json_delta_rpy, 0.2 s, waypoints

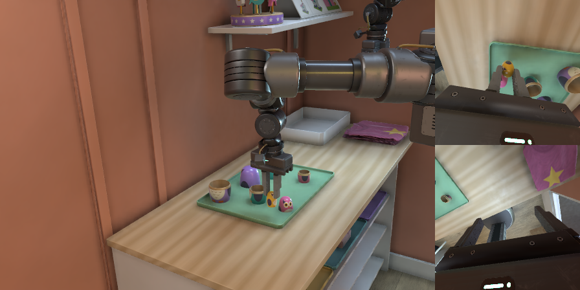R 473 -274 323, 0 0 -100, 0 -100 0, 110. L 430 347 86, 0 -1 -100, 99 12 0, 23. Camera -301 1193 633, 70 -63 -34, -68 -73 -5

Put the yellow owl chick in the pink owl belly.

{"right": {"position": {"x": 0.4, "y": -0.7, "z": -0.4}, "rotation": {"roll": 0.1, "pitch": 0.0, "yaw": 0.0}}, "left": {"position": {"x": 14.7, "y": -47.2, "z": 22.8}, "rotation": {"roll": 0.6, "pitch": 0.4, "yaw": 6.0}, "grip": 0.11}}
